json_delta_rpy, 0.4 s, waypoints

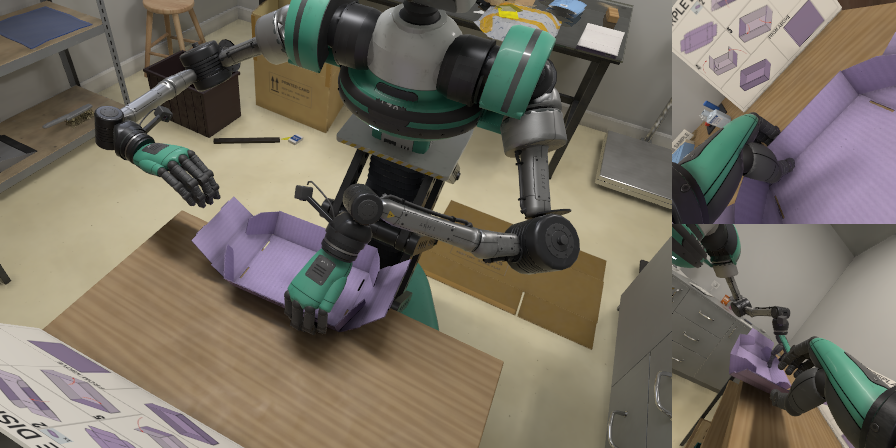R 446 -218 97, 4 68 -73, 5 73 69, 32, tips 15 23 124, 21 71 126, 4 70 125, -12 71 122, -28 73 109. L 527 46 18, 1 0 -100, -98 18 -1, 4, tips 15 -35 125, 21 -57 125, 4 -53 125, -12 -52 122, -28 -54 110. Base. Camera 922 256 688, -65 -28 -71, -47 88 8

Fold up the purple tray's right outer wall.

{"right": {"position": {"x": -0.1, "y": -0.7, "z": -0.4}, "rotation": {"roll": 0.8, "pitch": -0.1, "yaw": -0.5}, "thumb": {"thumb_x": -0.2, "thumb_y": -0.5, "thumb_z": 0.1}, "index": {"index_x": 0.2, "index_y": 0.5, "index_z": -0.3}, "middle": {"middle_x": 0.0, "middle_y": 0.4, "middle_z": -0.1}, "little": {"little_x": -0.1, "little_y": 0.1, "little_z": 0.0}}, "left": {"position": {"x": -1.8, "y": -0.9, "z": 0.0}, "rotation": {"roll": -2.4, "pitch": -12.6, "yaw": 1.6}, "grip": 0.00, "thumb": {"thumb_x": 2.0, "thumb_y": -20.5, "thumb_z": -8.3}, "index": {"index_x": -1.2, "index_y": 9.1, "index_z": -4.0}, "middle": {"middle_x": 0.0, "middle_y": 3.0, "middle_z": -3.3}, "ring": {"ring_x": 0.0, "ring_y": 0.8, "ring_z": -0.1}, "little": {"little_x": 0.1, "little_y": 0.2, "little_z": 0.0}}, "base": {"forward": 0.1, "left": -0.3, "turn_left": 0.0}}
